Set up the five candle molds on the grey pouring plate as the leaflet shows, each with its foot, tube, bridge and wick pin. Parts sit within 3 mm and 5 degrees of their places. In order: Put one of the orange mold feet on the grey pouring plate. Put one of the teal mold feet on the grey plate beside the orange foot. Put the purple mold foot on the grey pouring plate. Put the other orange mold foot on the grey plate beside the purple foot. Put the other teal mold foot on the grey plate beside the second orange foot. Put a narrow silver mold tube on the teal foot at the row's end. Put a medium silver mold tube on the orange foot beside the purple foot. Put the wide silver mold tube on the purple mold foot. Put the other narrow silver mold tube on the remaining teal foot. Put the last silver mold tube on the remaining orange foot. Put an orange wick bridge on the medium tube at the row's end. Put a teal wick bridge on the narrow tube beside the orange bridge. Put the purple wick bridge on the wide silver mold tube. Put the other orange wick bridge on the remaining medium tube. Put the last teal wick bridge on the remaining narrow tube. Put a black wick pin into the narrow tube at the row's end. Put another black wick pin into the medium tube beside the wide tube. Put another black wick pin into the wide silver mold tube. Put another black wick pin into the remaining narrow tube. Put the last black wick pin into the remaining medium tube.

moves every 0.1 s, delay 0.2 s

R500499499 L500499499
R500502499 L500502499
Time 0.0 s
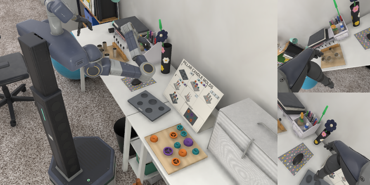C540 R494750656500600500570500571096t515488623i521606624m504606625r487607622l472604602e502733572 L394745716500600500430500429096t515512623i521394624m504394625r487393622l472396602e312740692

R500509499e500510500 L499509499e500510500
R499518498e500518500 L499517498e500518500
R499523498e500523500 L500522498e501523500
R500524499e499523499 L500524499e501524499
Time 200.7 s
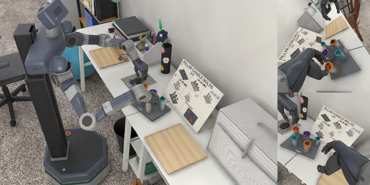C540 R506781557485597521581500559048t515515624i524578625m507579626r490540566l478540559e428763506 L495789634505600498427505568022t515471624i524434625m506435625r490459565l479461560e427760710

L483498549501492501500e466505521
L483497549500492501500e464505519
L483497550500491501500e464504516
L484498550500491501500e465503513
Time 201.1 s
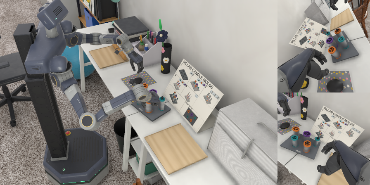C540 R506781558485597521581500559048t515515624i524578625m507579626r490540566l478540559e428763506 L486788659505600499417505556022t515471624i524434625m506435625r490460566l479461560e407764723

L484498549500492501500e466502511
L483498549500492501500e467502508
L483498549501491501500e468502506
L484498549501491501500e470500505
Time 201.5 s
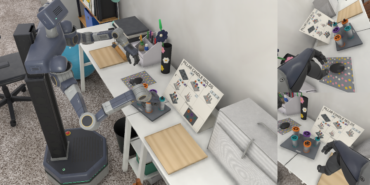C540 R506781558485597521581500559048t515515624i524578625m507579625r490540566l478540559e428763506 L479788681504600499410504544022t515471624i524434625m506435625r490460566l479461560e390765728

L484498549500491501500e471500503
L483497550500491501500e473499502
L483497549500492500500e476499501
L484498549500492500500e479498501
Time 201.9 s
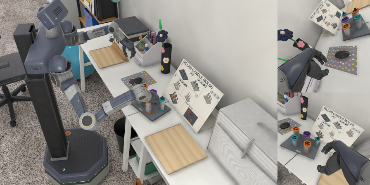C540 R506781558485597521581500559048t515515624i524578625m507579625r490540566l478540559e428763506 L472787703503600499405503531022t515471624i524434625m506435625r490460566l479461560e377766729

L484498549500491501500e482496501
L483498549501491501500e484495500
L483497549501491501500e486495500
L483497549500491501500e489495501
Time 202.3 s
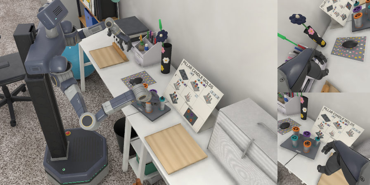C540 R506781558485597521581500559048t515515624i524578625m507579625r490540566l478540559e428763506 L465786725502600500402502518022t515471624i524434625m506435625r490460566l479461560e367765729

L484498549500492500500e491494502
L484498549501492500500e493493503
L484497549501491501500e496492503
L483497549500491501500e498491504
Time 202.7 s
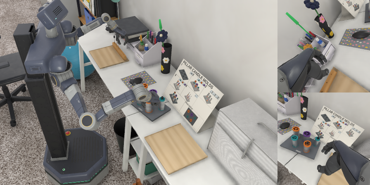C540 R506781558485597521581500559048t515515624i524578625m507579625r490540566l478540559e428763506 L458785748501600500400501505022t515471624i524434625m506435625r490460566l479461560e363762730

L483498548500491500500e499489505
L484500545501491500500
L487502540501492500500
L492509525500494501500
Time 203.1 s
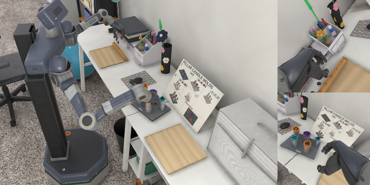C540 R506781558485597521581500559048t515515624i524578625m507579626r490540566l478540559e428763506 L451785769501600500400501491022t515471624i524434625m506435625r490460566l479461560e362758732

L496513511501496501500
L498509503501498500500
hold
hold
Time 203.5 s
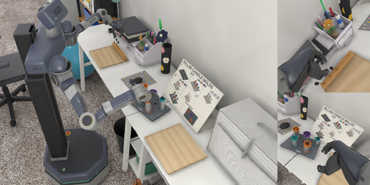C540 R506781558485597521581500559048t515515624i524578625m507579625r490540566l478540559e428763506 L449789777500600500401500485022t515471624i524434625m506435625r490460566l479461560e363759731

hold
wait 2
L499499498
L499499497
hold
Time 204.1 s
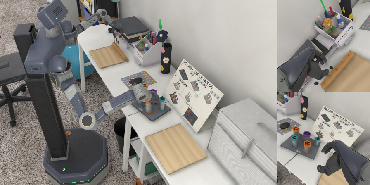C540 R506781558485597521581500559048t515515624i524578625m507579626r490540566l478540559e428763506 L449789777500600500401500485022t515471624i524434625m506435625r490460566l479461560e363759731

hold
L500508499500499500500
L500517498
L500520499
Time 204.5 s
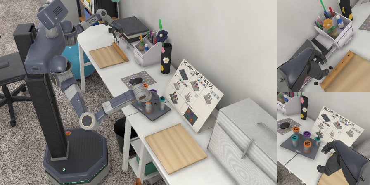C540 R506781558485597521581500559048t515515624i524578625m507579625r490540566l478540559e428763506 L449790776500600500401500485022t515471624i524434625m506435625r490460566l479461560e362759731

L499518500e500506497
L499516499
L499513499
L499507499
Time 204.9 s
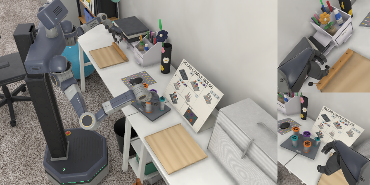C540 R506781558485597521581500559048t515515624i524578625m507579625r490540566l478540559e428763506 L449799776500600500401500484022t515471624i524434625m506435625r490460566l479461560e362763729

hold
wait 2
L500499500t500495500i500504500m500505500
L500499500500501500500
Li499504500m500505500
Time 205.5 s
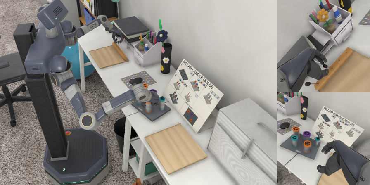C540 R506781558485597521581500559048t515515624i524578625m507579625r490540566l478540559e428763506 L449801776500600500401500484021t515471624i524435625m506435625r490460566l479461560e362764728

Lt500496500i499504500m500505500
Lt500496500i500504500m500505500
L499499500500501500500t500496500i500504500m500505500
Lt500501500i500505500m500500499
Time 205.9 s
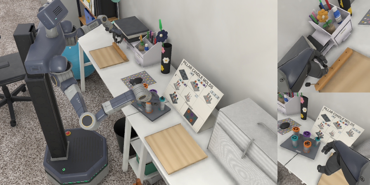C540 R506781558485597521581500559048t515515624i524578625m507579625r490540566l478540559e428763506 L449801776500600500401500485010t515465624i523440625m506441626r490460566l479461560e363764729

Li500505500
L499500499500501500500i500505500
Lt500496499i500501500m500501500
Lt501492498i499501499m500503499r500500499l500499499
